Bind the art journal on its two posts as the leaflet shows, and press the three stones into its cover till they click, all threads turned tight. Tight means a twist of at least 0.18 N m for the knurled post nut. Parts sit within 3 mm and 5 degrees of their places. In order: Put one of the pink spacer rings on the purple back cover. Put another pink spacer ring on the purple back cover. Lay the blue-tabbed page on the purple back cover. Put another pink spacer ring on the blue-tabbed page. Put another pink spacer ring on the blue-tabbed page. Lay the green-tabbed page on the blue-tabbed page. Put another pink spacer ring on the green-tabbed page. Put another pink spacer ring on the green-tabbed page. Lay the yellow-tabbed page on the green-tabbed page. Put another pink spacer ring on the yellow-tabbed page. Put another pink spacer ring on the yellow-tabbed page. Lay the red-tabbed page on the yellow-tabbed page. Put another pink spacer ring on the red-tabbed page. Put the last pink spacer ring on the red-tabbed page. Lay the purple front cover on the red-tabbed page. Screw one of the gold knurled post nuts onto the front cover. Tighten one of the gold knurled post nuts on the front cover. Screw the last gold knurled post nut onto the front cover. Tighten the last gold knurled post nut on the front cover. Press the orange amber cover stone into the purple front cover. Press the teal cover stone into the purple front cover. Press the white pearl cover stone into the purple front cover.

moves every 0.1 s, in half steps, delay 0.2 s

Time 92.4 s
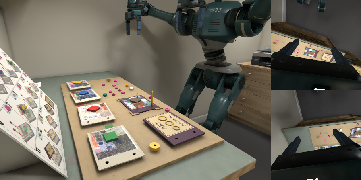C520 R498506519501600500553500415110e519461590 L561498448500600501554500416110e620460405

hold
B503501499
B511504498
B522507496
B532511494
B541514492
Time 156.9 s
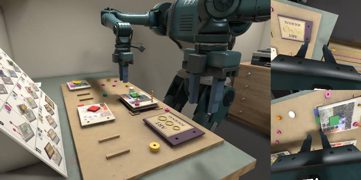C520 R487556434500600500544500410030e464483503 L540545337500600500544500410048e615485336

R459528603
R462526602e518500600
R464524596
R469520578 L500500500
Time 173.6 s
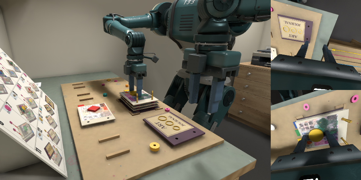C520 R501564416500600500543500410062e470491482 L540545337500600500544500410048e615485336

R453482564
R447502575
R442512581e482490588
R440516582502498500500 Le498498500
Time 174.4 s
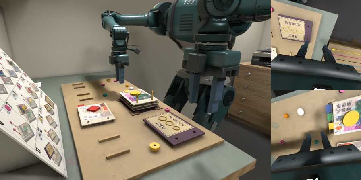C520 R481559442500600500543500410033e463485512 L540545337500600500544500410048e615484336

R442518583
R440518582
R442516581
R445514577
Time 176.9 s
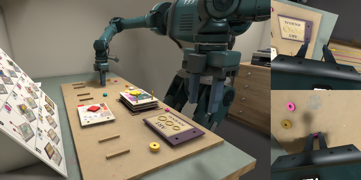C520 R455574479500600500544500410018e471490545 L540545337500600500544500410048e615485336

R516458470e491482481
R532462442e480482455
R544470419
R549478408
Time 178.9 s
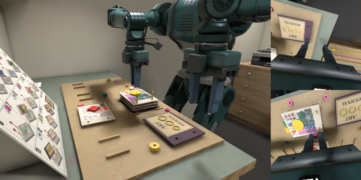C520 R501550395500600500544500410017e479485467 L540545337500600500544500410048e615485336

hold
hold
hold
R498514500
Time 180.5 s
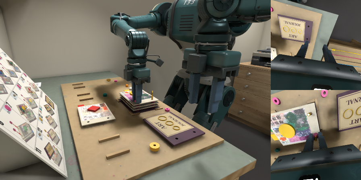C520 R502565393500600500544500410017e482493463 L540545337500600500544500410048e615485336

hold
R500502500500500500513
hold
hold
hold
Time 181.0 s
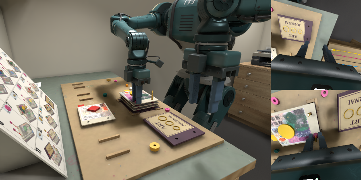C520 R502565393500600500544500410022e482493463 L540545337500600500544500410048e615485336

R500490502
R500472502
R499448504
R497428510
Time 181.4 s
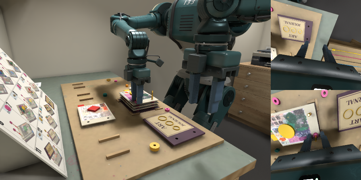C520 R502564393500600500544500410030e482493463 L540545337500600500544500410048e615485336

R490426531
R481440562
R474466585
R472496597
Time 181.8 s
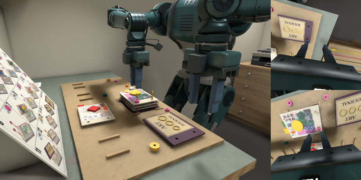C520 R500549398500600499544499410030e479485467 L540545337500600500544500410048e615485336

R472516599
R470524601502500500500
R469526603e472498597
R471526603
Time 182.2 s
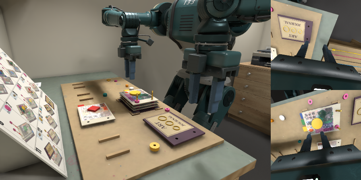C520 R494549419500600499544499410030e469482485 L540545337500600500544500410048e615485336

R470524601
R470524601
R470524601
R472524601
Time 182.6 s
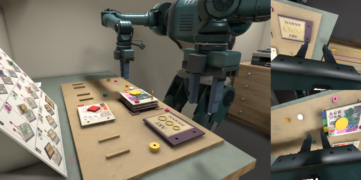C520 R488554441500600499544500410030e464483507 L540545337500600500544500410048e615485336

R472524601
R469524603
R470522601e535498600
R472524601
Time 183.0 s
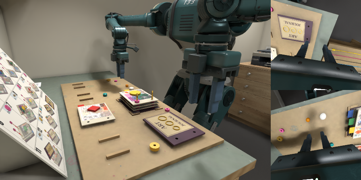C520 R482559463500600499544499410030e466485531 L540545337500600500544500410048e615485336

R472522601
R472522599
R474520587
R480516568
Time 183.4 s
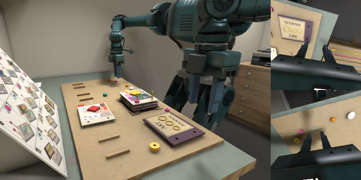C520 R475564485500600499544499410030e475486554 L540545337500600500544500410048e615485336

R488510541
R496504518
hold
R500500500502500500500
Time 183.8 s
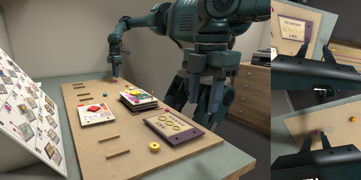C520 R472567498500600499544499410030e485487567 L540545337500600500544500410048e615485336

hold
hold
R498514498
R498530498
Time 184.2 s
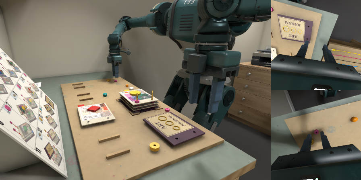C520 R472567498500600500544500410030e485487567 L540545337500600500544500410048e615485336

R500534498
R503530496
R500518498
hold
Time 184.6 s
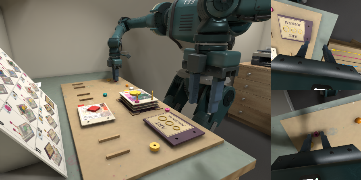C520 R472573497500600500544500410030e484488565 L540545337500600500544500410048e615485336

hold
R500500500500500500483
hold
hold
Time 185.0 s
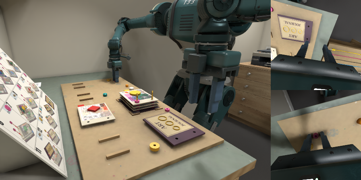C520 R472574497500600500544500410029e483489564 L540545337500600500544500410048e615485336

hold
R500496500
R500480500500500500495
R503462494
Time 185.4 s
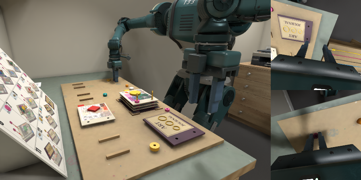C520 R472574497500600500544500410016e483489564 L540545337500600500544500410048e615485336

R515458468e484482486
R527466439
R536474418
R543478407
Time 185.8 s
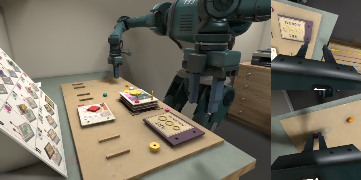C520 R474567493500600500544500410016e482487564 L540545337500600500544500410048e615485336

R546482403
R546484401
R544484401498500500500
R546482401e469494389
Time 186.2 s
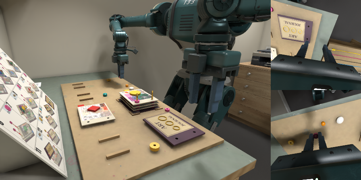C520 R483562473500600501544501410016e471486546 L540545337500600500544500410048e615485336

R546482401
R544482403
R544484403
R546484401
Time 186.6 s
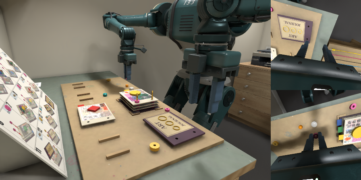C520 R493559451500600501544501410016e464486521 L540545337500600500544500410048e615485336

R546482403
R546482403
R546484405
R546484405
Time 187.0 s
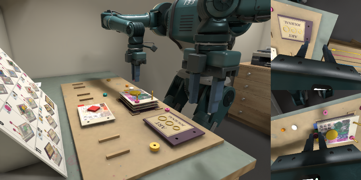C520 R503555430500600501544501410016e465486496 L540545337500600500544500410048e615485336

R544482405
R541482407
R535486426
R525490449
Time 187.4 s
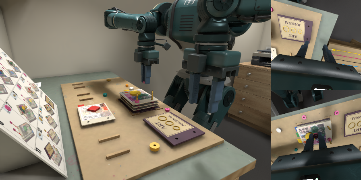C520 R512551409500600501544501410016e473486475 L540545337500600500544500410048e615485336

R512496475
R501498492
hold
R500500500
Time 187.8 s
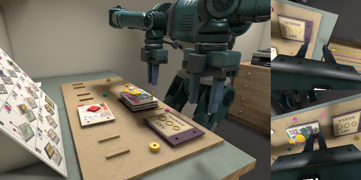C520 R517550400500600500544500410016e480486464 L540545337500600500544500410048e615485336

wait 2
R500514502
R502526502
R502526500
R500522500
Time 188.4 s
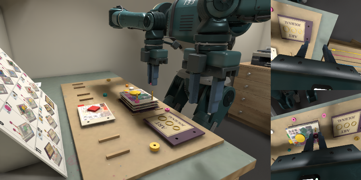C520 R517551400500600500544500410016e480486464 L540545337500600500544500410048e615485336

R500518502
R500516500
R500524500
R500534500
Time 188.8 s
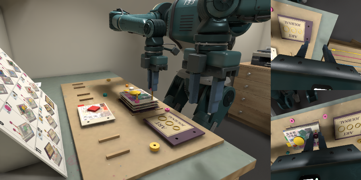C520 R517556400500600500544500410016e481489464 L540545337500600500544500410048e615485336

R500540500
R500538500
R500524500
hold
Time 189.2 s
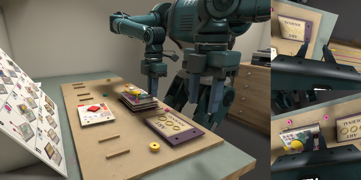C520 R517562400500600500544500410016e481492464 L540545337500600500544500410048e615485336

hold
R500502500500502500514
hold
R500500500500500500500
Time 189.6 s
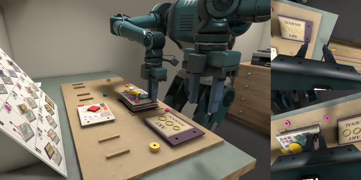C520 R517565400500600500544500410016e482494464 L540545337500600500544500410048e615485336

hold
R498490500
R498472500
R500448502 L489502509500500500516
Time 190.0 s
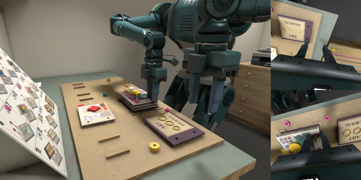C520 R517565400500600500544500410030e482494464 L540545337500600500544500410048e615485336

R499428504 L469508522e465494489
R487428522 L446514537e440494484
R468444554 L426518550e416498482
R453466578 L415520559500502500500e401502486
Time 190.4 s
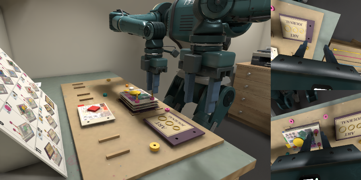C520 R517555401500600500544500410030e480488465 L537546339500600500544500410059e611485335

R447484588 L411520562e394502495
R447496592 L413522561500502500500e393504503
R445500593 L413522563e391504511
R445500593 L413522561500502502500
